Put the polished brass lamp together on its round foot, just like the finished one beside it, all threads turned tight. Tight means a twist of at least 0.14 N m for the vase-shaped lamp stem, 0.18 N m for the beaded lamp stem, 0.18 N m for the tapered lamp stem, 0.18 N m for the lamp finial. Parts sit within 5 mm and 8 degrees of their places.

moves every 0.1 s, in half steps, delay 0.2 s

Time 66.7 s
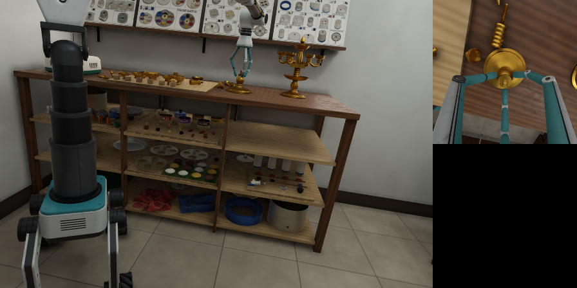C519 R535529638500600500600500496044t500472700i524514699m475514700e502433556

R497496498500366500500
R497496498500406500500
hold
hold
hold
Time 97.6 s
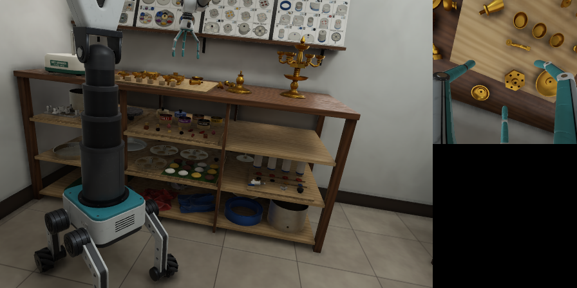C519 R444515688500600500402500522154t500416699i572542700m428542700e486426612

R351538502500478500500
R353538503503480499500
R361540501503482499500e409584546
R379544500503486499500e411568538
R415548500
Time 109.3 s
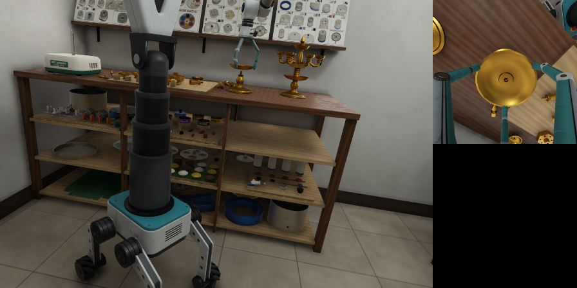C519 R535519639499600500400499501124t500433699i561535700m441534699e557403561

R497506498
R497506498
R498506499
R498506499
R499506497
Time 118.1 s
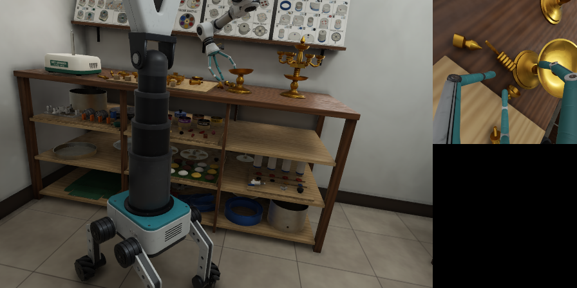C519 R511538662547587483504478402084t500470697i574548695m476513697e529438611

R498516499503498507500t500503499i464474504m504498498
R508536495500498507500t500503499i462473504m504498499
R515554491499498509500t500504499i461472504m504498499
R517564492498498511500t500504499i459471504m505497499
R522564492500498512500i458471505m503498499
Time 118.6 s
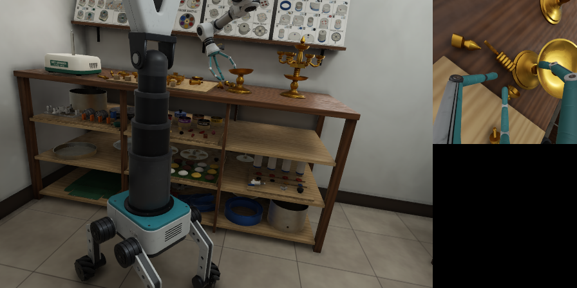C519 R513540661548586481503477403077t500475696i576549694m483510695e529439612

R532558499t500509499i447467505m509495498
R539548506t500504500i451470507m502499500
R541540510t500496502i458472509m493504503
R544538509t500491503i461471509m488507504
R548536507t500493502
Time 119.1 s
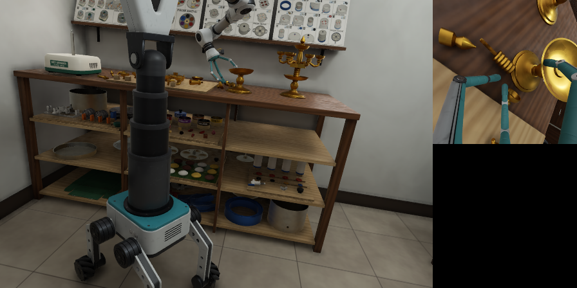C519 R515543661552582478501473404072t500483695i581555690m490506694e525443614

R545532512
R538530515
R535528515
R540530516
R542530515
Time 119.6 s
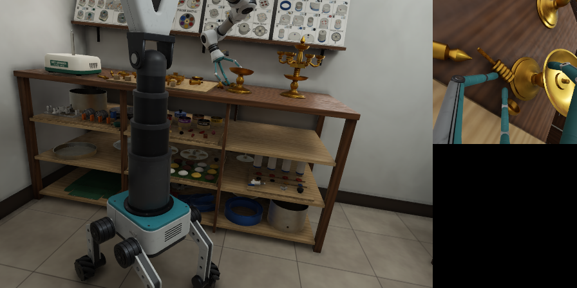C519 R522544662551583476500472404090t500474698i581564688m479512698e526442613

R544530516
R544530516
R545532519
R546532520
R548534521i469454513
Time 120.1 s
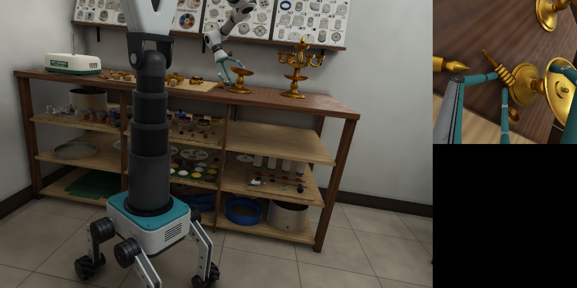C519 R527544664551583475498472404089t500475698i574571687m478512698e527442613

R550534518
R551532516
R559532516
R565534518
R567536517
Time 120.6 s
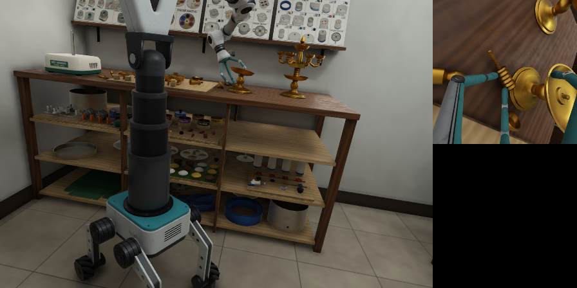C519 R530544666550583475496474404091t500475698i569579685m478513698e526443613

R570536517
R566536512m501500500
R556532502
R539522494
R523504491
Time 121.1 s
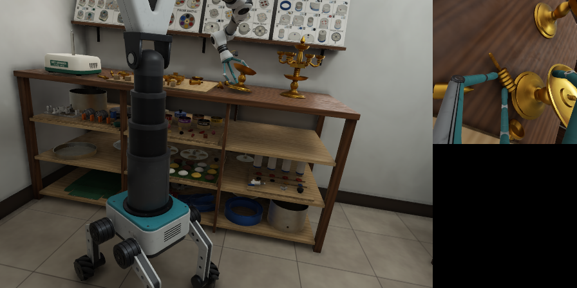C519 R536545671551583476496474403095t500474698i575581683m478512698e524445615

R512486493
R502470501
R497468512i478448512
R498476525t500501500i487451509m501500500
R505490525t500503499i491454507m503498499
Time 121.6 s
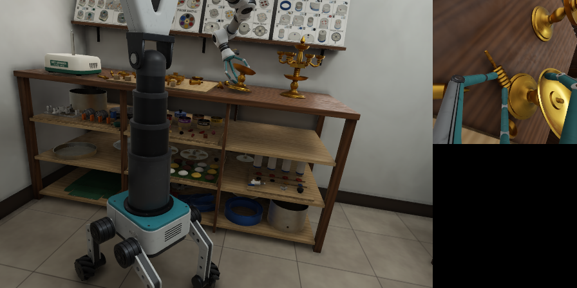C519 R534538669549584475496473404077t500474698i549569692m478512698e528440612

R506500520t500505499i492454506m505497499
R508506517t500506499i492454505m506496498
Rt500505499i491453504m507497498
Rt500506499i489452504m507496498
Rt500506499i487451504m507496499
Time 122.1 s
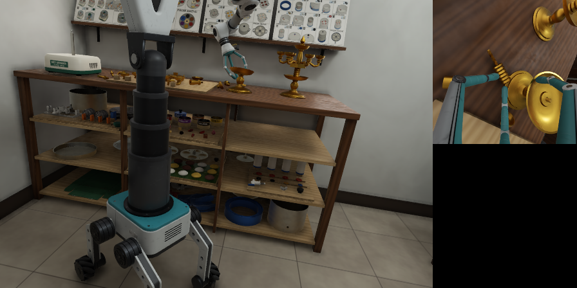C519 R533535670545586477500474403063t500481697i541565694m485508696e530438611

Rt500507499i486451504m507496499
Rt500507498i484450503m507496498
Rt500507498i482449502m507496497
Rt500507498i481448501m508496497
Rt500506499i480447501m507496498
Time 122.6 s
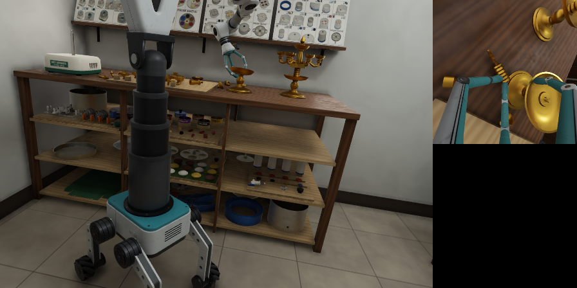C519 R534534670545586477500474404044t500491694i536562694m496502693e530437611

Rt500507498i479446500m507495497
R510514518508490510500t500503499i480452501m503496499
R518500521510492514500t500492502i485455502m492502502
R528488523514498523500t500476505i494460505m476511506
R538488529519506536500t500469505i502464506m469517506e549464460
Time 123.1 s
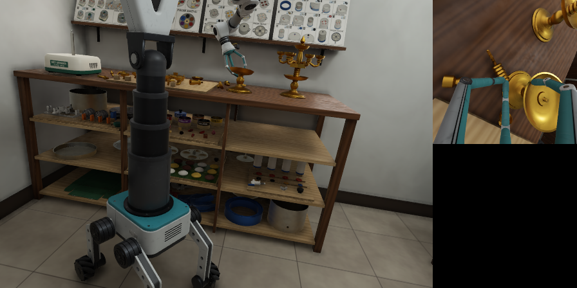C519 R534534670545586476501473404038t500494694i531559694m499503693e530437610

R546496532524512548500t500476503i505463505m475515504e554462454
R544504524519518555500i504482501
R537496512518524554500i503495500
R530500509516526553500i502499500
R525510509513524546500
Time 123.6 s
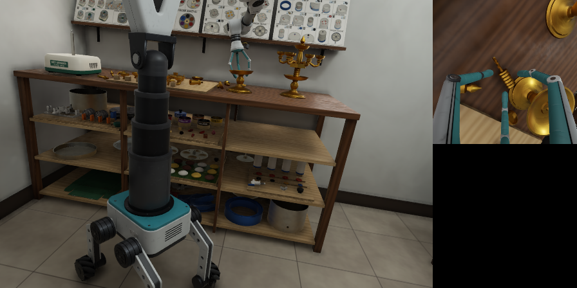C519 R540534676517597483497484401065t500461700i533519699m466520699e539431603

R520524510509516530500
R509530508
R499524502
hold
R499500494
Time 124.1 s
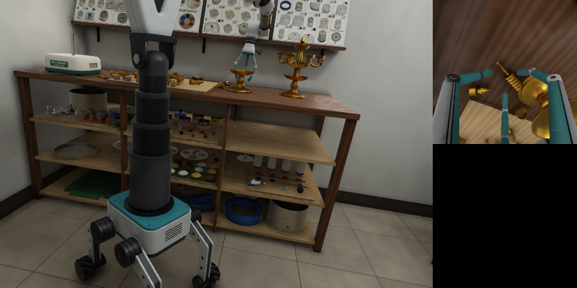C519 R542539679491599490487489401066t500461700i534519699m466520699e540433601

hold
hold
hold
hold
R498498492
hold
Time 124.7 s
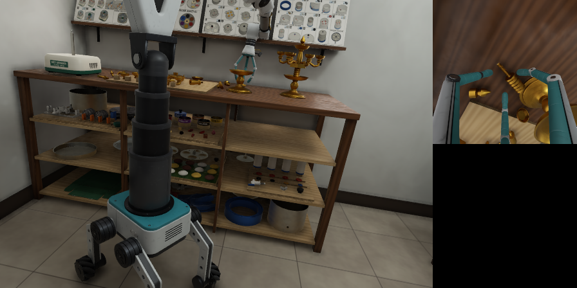C519 R542540679491599490487489401066t500461700i534519699m466520699e540433601

hold
R499498494
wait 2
R495498490498502499500
R494500484498504496500
R491502480496506495500
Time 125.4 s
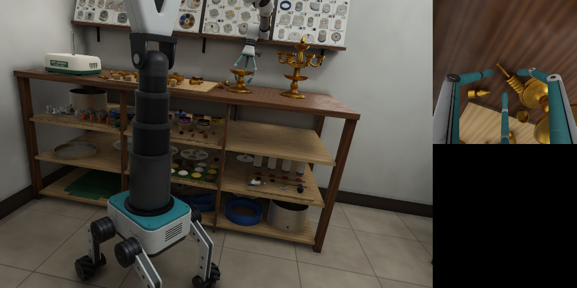C519 R542540678491599490486489402066t500461700i534519699m466520699e540433601

R490502479496506495500
hold
R495498490
hold
hold
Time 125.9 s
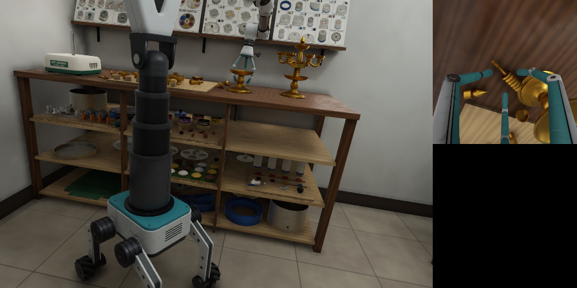C519 R541541676494599488483487402066t500461700i534519699m466520699e541431600

hold
R499510494
R497522493
R495530492
R497528493
R497518493
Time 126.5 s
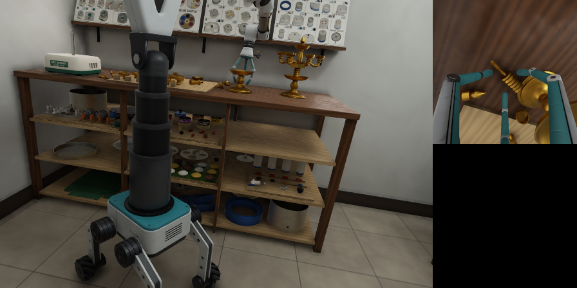C519 R541545675493599488483487402066t500461700i534519699m466520699e540432601

R499510494
hold
hold
R499498494
hold
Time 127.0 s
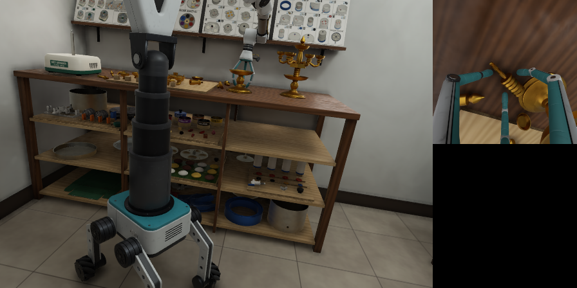C519 R541548675493599488483487402066t500461700i534519699m466520699e540433602

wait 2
Rt500505500i496498500m504497500
hold
Rt500505500i496498500
Rt500505500i496498500m504498500
Rt500505500i496498500m504498500
Rt500505500i496498500m504498500
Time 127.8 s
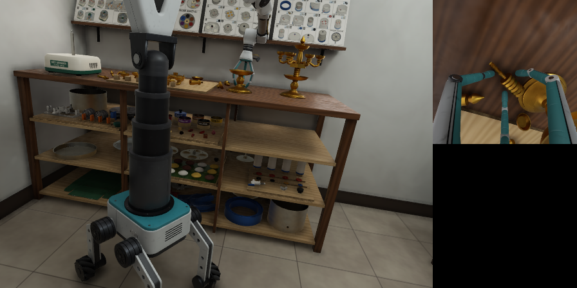C519 R541548675493599488483487402055t500467700i530517699m470517699e540433602

Rt500505500i496498500m504498500
Rt500505500i496498500m504498500
Rt500505500i496498500m504498500
Rt500505500i496498500m504498500
Rt500505500i496498500m504498500
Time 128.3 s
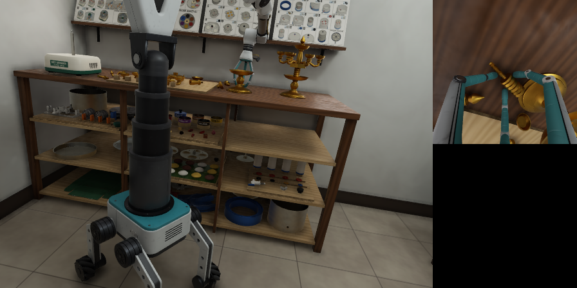C519 R541548675493599488483487402040t500475700i524514699m477514699e540433602

Rt500505500i500501500m504498500
Rt500505500i500501500m499500500
Rt500505500m499501500
Rt500505500
Rt500505500
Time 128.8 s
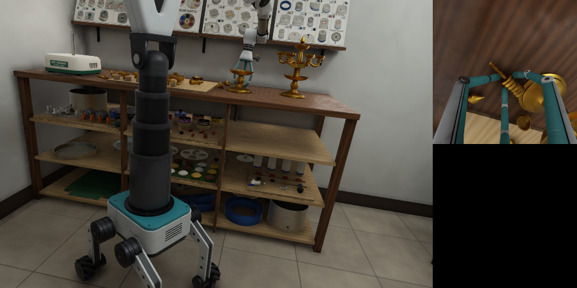C519 R541548675493599488483487402034t500483700i524514700m477512700e540433602

Rt500505500
Rt500506500
Rt500506500
Rt500506500
Rt500509496i488493497m511494497
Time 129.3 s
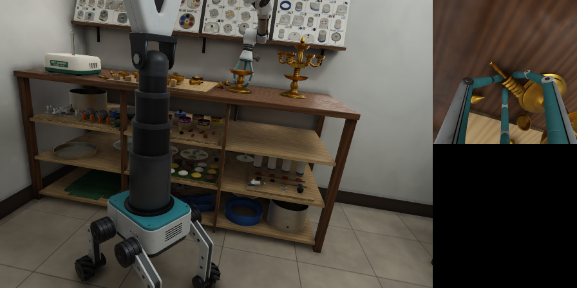C519 R541548675493599488483487402030t500489700i524514700m477513700e540433602

Rt500515493i479487493m521488493
R498494496i479486492
R498488496t500510496i483488494m511494497
R498480496t500512495i480486493m514493495
R500470496t500514494i477485491m517491494
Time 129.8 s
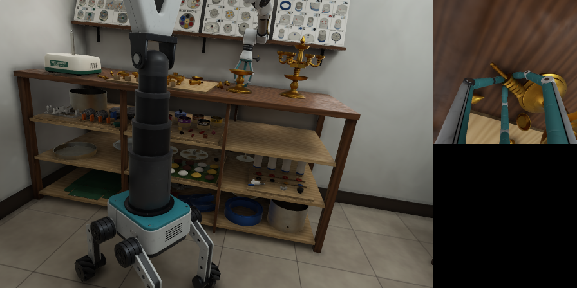C519 R541547675494599488483487402023t500493699i522514699m483510698e540433602

R500462496t500517493i474483490m521490492
R499454494t500518492i470482488m524487490
R498454496t500519492i465478485m521493492
R498458496i465480485
R500470496t500517493i468481486
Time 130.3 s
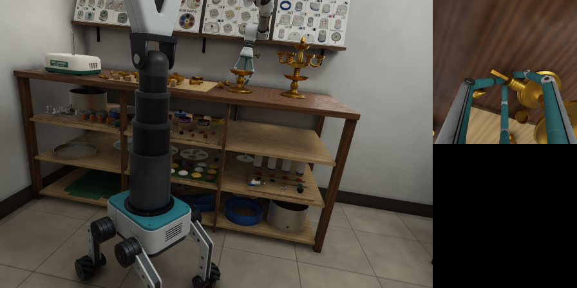C519 R541540675494599489483488402018t500496697i524513700m487507697e542430600

Ri467481486
R499490494t501516493m521492491
hold
hold
R498494496t501515494i465483486m521492492
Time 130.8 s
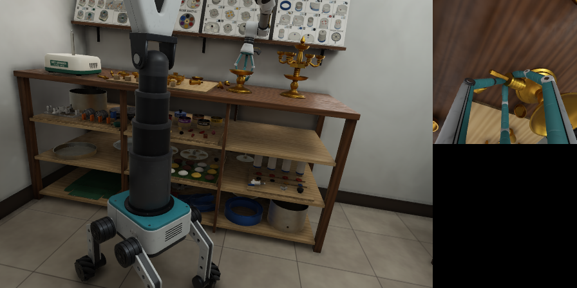C519 R541538675493599488483488402017t500497696i525512700m488508697e542429599

R501480491499502497500e500510500
R508456484500502496500t501515494
R531436467506510487500t501515494i464483485m521493491
R561430446513518475500t501514494
R581436429522528462500t502514495i464483485
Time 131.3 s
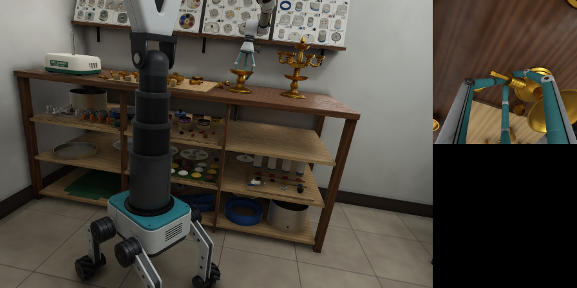C519 R544531672498600491479490403017t500497696i525512700m488508697e545426595

R587442423528532456500t502514495
R580446423534534455500t502513495m521493492
R569446426536536454500t502513495i464483485e502402430
R543442425541536455500t502513495e484402447
R507436426543534456500t502513496m521494492e467404467
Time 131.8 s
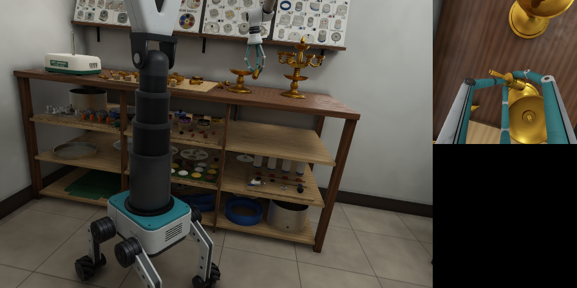C519 R564519657531594511458524412018t500497697i524513700m488508697e552403575

R462436433546532458500t502512496e454416494
R424442444548532459500t502512495i464482484e455450526
R398450458549530460500t502512495e462492556
R382456469553528462500t502512495
R376464475552524467500t502511495m522494491
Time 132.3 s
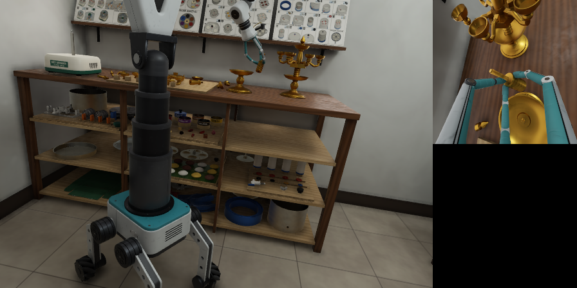C519 R557507646560575528454561435018t500498697i524514700m487509697e543386573

R378474476547518471500t502511495m522495491
R403494481536512478500t502511495
R440518485t502511496
R477528492509504494500t502510496i464480484m522495492
R494524494t502510496
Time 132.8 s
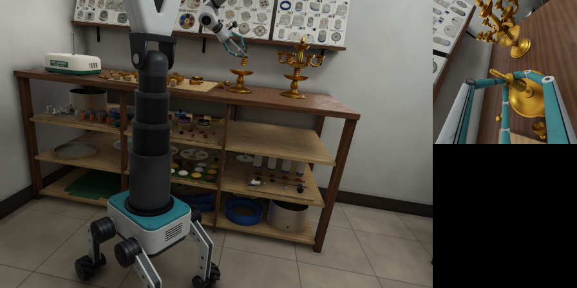C519 R534503643577550539463586464018t500498697i524515700m487509697e538401594

R499512494t502510496m522495492
Rt502510496m522496492
Rt502510496
Rt502510496
Rt502509497
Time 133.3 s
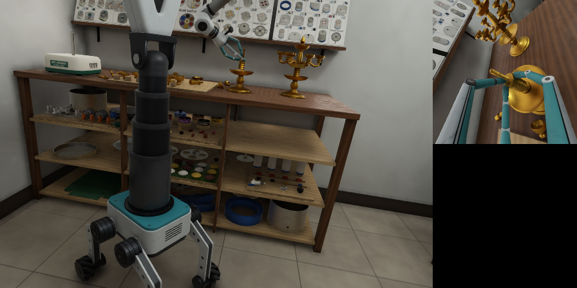C519 R534506643578549539463586465018t500498697i525514700m488510697e537406597

Rt502509497m522496492
Rt502509497
Rt502509496i463481483
Rt502509496
Rt502509496m523497492
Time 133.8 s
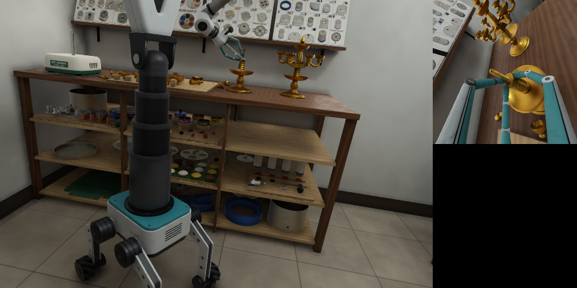C519 R534506643578549539463586465018t500498697i525515700m488510697e537406597

Rt502509497
Rt502508497
Rt502508497
Rt502508497
R501496498t502508497
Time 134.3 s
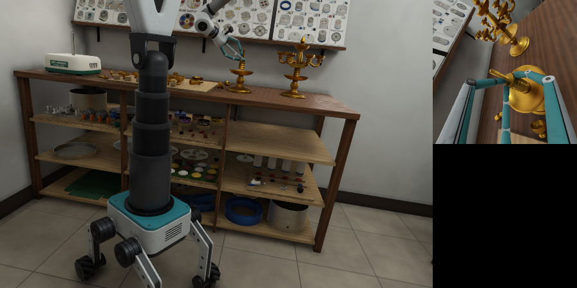C519 R534506643578549539463586465018t500498697i525515699m488511697e537406597

Rt502508497
Rt502508497
Rt502508497
Rt502508497
Rt502508497
R500494496503500499500t502508497
R499496494510498492500t502508497i462481484
R497496493516496486500t502508497
R495498492515496488500t502508496
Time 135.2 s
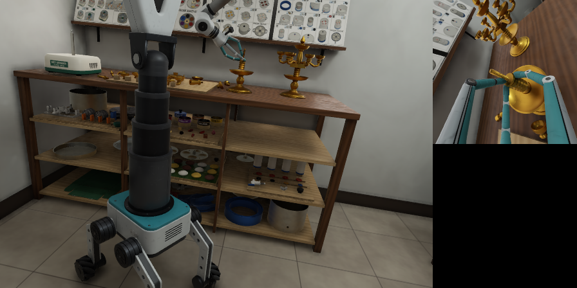C519 R535506643579546541465588467018t500498697i525515699m488511697e537406597

R496496495t502508497
Rt502508497
Rt502508497
Rt502508497
Rt502508497
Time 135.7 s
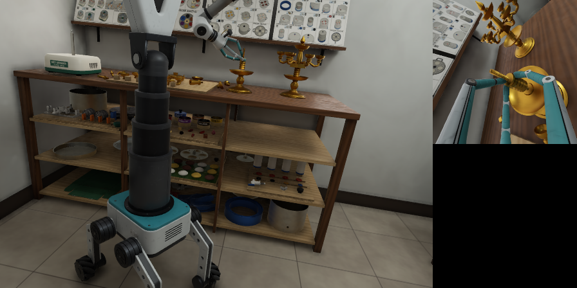C519 R534506643580541544469591471018t500499697i525515699m488511697e536410600

Rt502508497
Rt502508497
R499496497t502508497
Rt502508497
Rt502508497
Rt502508497
Rt502508497i462482484
Rt502508497
R499500494t502508497
R499504494t502508497
R500508496t502508497
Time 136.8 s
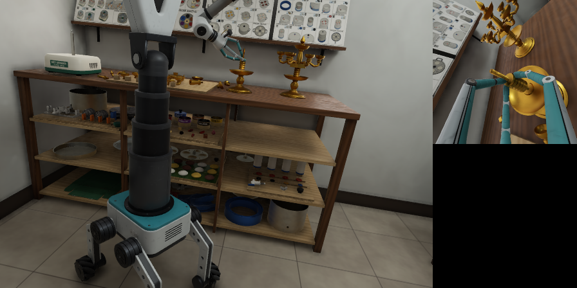C519 R534506643580541544469591471018t500499697i525515699m488511697e536410600

R499508497t502508497
R499508497t502508497
R499508497t502508497
R500506496t502508497
R499506494t502508497
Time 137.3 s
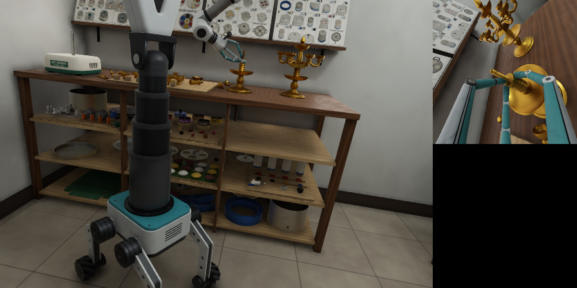C519 R534509643580541544469591471018t500499697i525515699m488511697e535412601

R499506494t502508497
R498506496t502508497
Rt502508497
R500494496t502508496
Rt502509496
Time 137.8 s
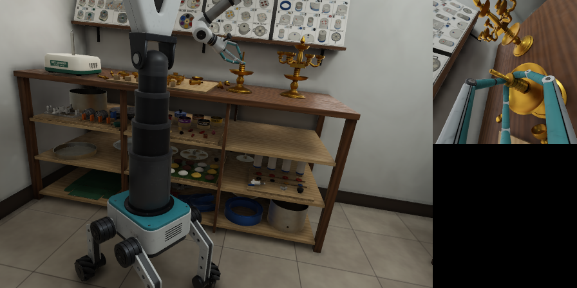C519 R534510643580541544470591471018t500498697i525514699m488510697e535413602

Rt502509496
Rt502508497
Rt502508497
Rt502508497
R500496496t501505498i476489492m514497496
Rt500501499i496498499m502500499
Rt500499500i501500500m499500500
Rt500498500i501501500m499500500
Rt500497500i501501500m498501500
Rt500496500i501501500m498501500
Rt500486502i506504500m492503501
Rt500471502i512507499m486505501
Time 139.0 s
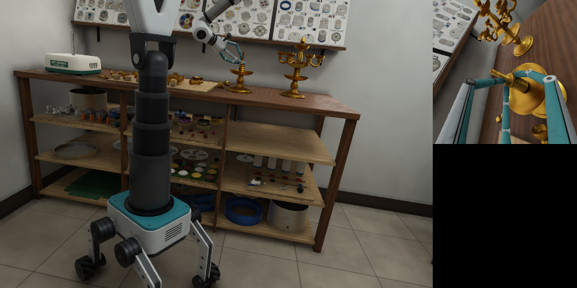C519 R534510644580541544469591471024t500497696i528516700m485512698e535413602

Rt500464502i514508500m482507502
Rt500465500i512507500m484507501
Rt500486500i505503500m491504500
Rt500501501i501500500m498501500
Rt500508501i497498500
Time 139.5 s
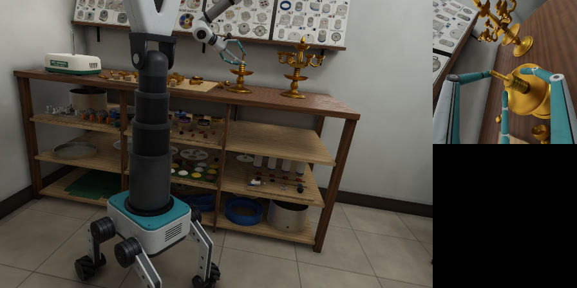C519 R534510643580541544470591471080t500452699i544525700m465521699e535413602

Ri496498500
Rt500502500i496497500
Ri496498500
Ri496498500
Ri496498500
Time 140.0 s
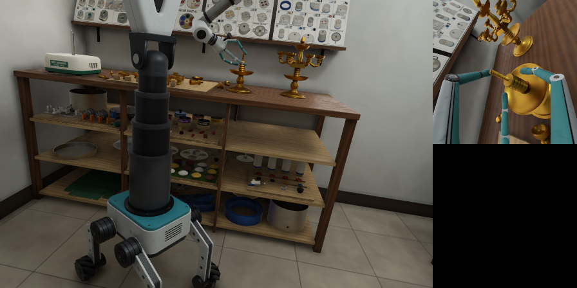C519 R534510643580541544470591471071t500460700i539522699m465520699e535413602

R499498497499498502500i496498500
R502496497494498510500
R504494498486498517500
R507492497479496522500
R505494496470490524500
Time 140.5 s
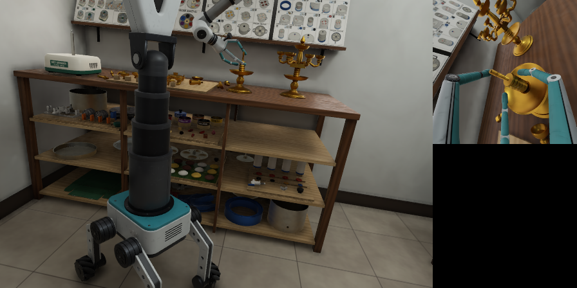C519 R534510643578546543466588468067t500460700i534520700m465520699e536409600

R507494497460484525500
R507492497451476525500
R509492497443464523500
R508492498438452522500
R508494498435440520500
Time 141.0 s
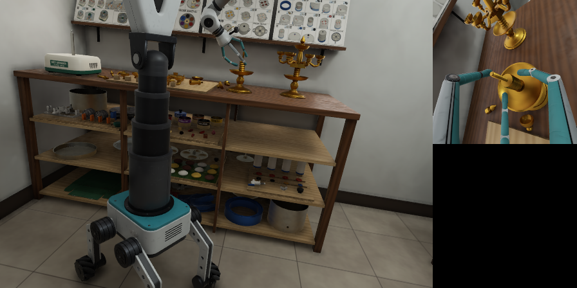C519 R535511643564568535458570443067t500460700i534520700m465520699e539392585

R506494502436432518500e500450445
R508494503441424517500
R508494503447420516500
R509496501451414514500
R507496500454408516500e554544461
